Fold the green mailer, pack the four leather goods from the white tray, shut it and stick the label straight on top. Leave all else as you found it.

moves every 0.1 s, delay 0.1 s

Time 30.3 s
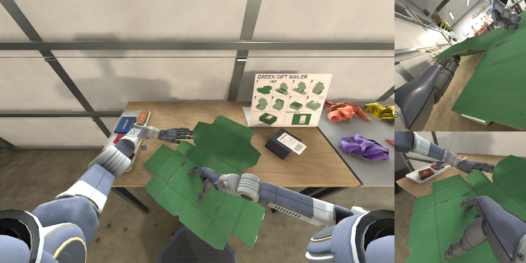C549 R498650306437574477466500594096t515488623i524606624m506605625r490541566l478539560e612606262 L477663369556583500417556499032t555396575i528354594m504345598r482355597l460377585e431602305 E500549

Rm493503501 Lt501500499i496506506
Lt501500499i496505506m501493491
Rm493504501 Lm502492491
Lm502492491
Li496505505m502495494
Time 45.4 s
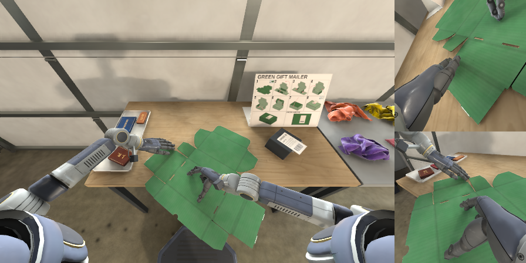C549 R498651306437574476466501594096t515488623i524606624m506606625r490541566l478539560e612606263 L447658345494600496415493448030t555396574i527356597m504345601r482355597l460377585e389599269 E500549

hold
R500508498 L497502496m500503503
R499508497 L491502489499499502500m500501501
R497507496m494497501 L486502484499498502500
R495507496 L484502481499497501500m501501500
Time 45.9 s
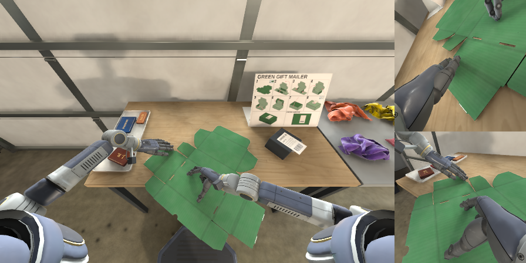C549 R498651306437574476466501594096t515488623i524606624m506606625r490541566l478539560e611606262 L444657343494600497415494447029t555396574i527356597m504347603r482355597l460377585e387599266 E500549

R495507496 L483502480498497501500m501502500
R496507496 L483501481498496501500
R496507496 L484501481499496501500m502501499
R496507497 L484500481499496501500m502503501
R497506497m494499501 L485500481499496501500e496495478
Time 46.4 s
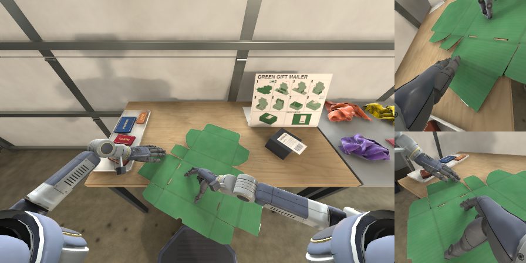C549 R495650305437574476465501594096t515488623i524606624m506605625r490541566l478539560e609609262 L436658333495600496419493441030t555396574i527356597m504346599r482355597l460377585e385600253 E500549

R497506497 L486500480499496501500m502503503
R496506496 L486500480500496501500
R496506496 L487500479500496500500m501502504
R497506497m495499501 L489501479499496500500
R497506497 L490501481499497501500m501503504
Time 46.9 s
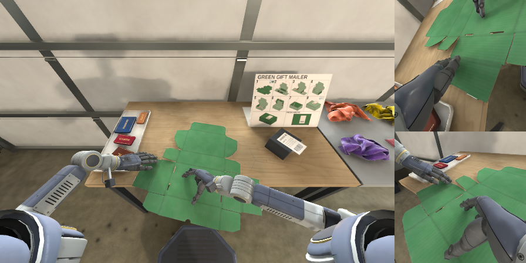C549 R492651304437574476465502594096t515488623i524606624m506606625r490541566l478539560e607612262 L429658322495600495425493435030t555396574i527356597m504346600r482355597l460377585e385599238 E500549

R498506497 L492500486499498501500
L496500493m501504505
Lm501504505
R501506499 L500501499m501504506
Rm495498500 Lm501503504
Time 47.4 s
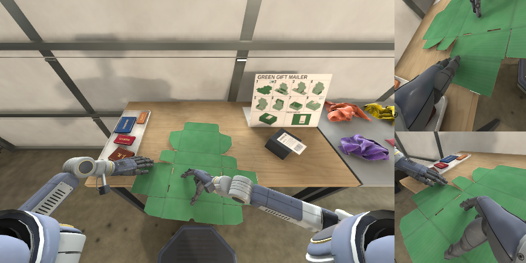C549 R491651303437574475465502594096t515488623i524606624m506607625r490541566l478539560e606613262 L426658317495600495427492433030t555396574i527356597m504346600r482355597l460377585e385598231 E500549

Lm501504505
Lm502505506
hold
Lm502506507
Rm496498501
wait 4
Rm496498502
hold
hold
Lm502506506
Rm495498501
hold
Lm502506506
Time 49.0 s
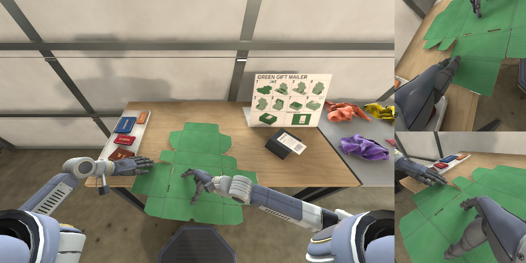C549 R491651304437574476466502594096t515488623i524606624m506606626r490541566l478539560e606613262 L426658317495600495427493432030t555396574i527356597m504346601r482355597l460377585e385598231 E500549

Rm495498500
Lm502506507
Lm502507507
hold
L500501499499500501500
hold
Lm501507508
Lm501506507
Rm495498501 Lm501507507
L499502499m501506507
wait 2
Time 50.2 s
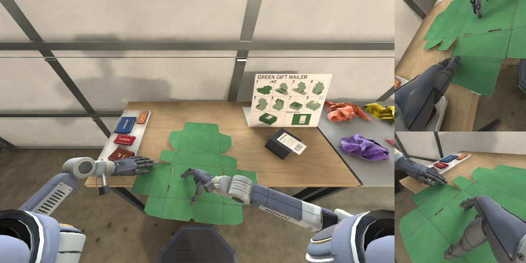C549 R491651304437574475465502594096t515488623i524606624m506606625r490541566l478539560e606613262 L426658317495600495427493432030t555396574i527356597m505347602r482355597l460377585e386599231 E500549

Lm501505506
hold
Lm501506506
hold
hold
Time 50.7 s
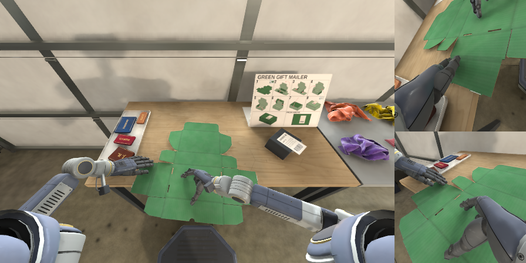C549 R491651304437574475465502594096t515488623i524606624m506607625r490541566l478539560e606613262 L426658317495600495427493432030t555396574i527356597m505346602r482355597l460377585e386599231 E500549

Lm501505505
Lm501506506
hold
hold
Rm495498502
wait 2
Rm494498501
hold
L499502494499499501500m501506506
Rm495498500 L497501486499498501500
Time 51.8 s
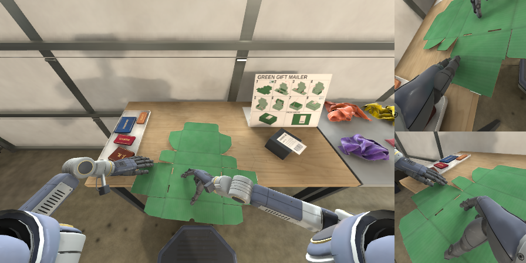C549 R491651304437574476466502594096t515488623i524606624m506606626r490541566l478539560e606613262 L426658317495600495427493432030t555396574i527356597m504347602r482355597l460377585e386599231 E500549

L496494488
L496484498499501501500
L496483513502504498500m501505504
L496490526505507493500m500498498
L495498535507509489500m499495495
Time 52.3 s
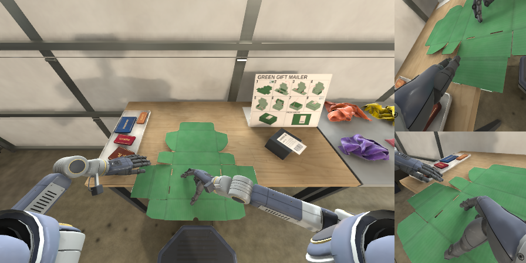C549 R491651304437574475465502594096t515488623i524606624m506606625r490541566l478539560e606613262 L424652318498600498425497434026t555396574i527356597m505353608r482355597l460377585e385597229 E500549

L495504538509510488500m499495496e504515529
L497509538510509488500m499497497e507516531
L500512538509508488500m500498498e510517534
L504515532507506491500
L508519524505503494500
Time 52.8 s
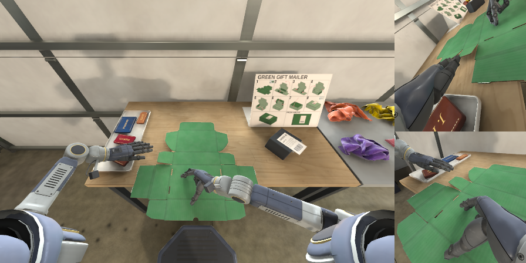C549 R491651303437574475465502594096t515488623i524606624m506606625r490541566l478539560e606613262 L424656339521597512418524449029t555396574i527356597m504347602r482355597l460377585e388605245 E500549

Rm494499501 L510521517503501497500
L510520513502500499500
L507514508501500499500
L503506503
hold
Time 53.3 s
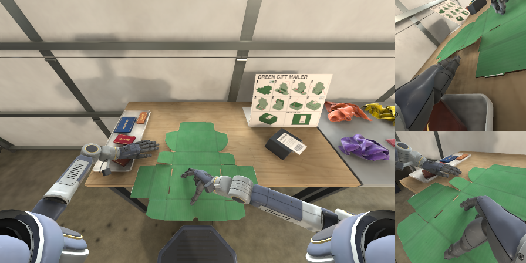C549 R491651303437574475465502594096t515488623i524606624m506606625r490541566l478539560e606613262 L428666347526595515418530452030t555396574i527356597m505346602r482355597l460377585e394611255 E500549

Rm495499500
hold
hold
Rm495499501
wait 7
R505504500501495500500
R509502502505491502500
R510499503508491503500
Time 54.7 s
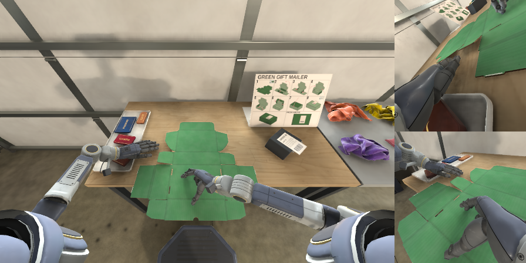C549 R493651304438574474461499592096t515488623i524606624m505607625r490541566l478539560e607611264 L428666347526595515418530451030t555396574i527356597m505346602r482355597l460377585e394611255 E500549

R509498501510492505500
R506499498512495506500m502500500
R503501496514498507500m504501500
R502501494514500508500m504501499
R502503495513500507500
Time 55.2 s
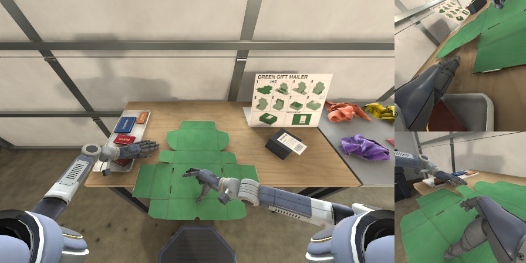C549 R495650304432572484453475585096t516488623i524606624m504606626r490541566l478539560e613604263 L428666347526595515418530451030t555396574i527356597m505346602r482355597l460377585e394611254 E500549

R502505496511500506500t499500500
R502505497509500505500m501500500
R501503498505500503500
Rt498501500
hold
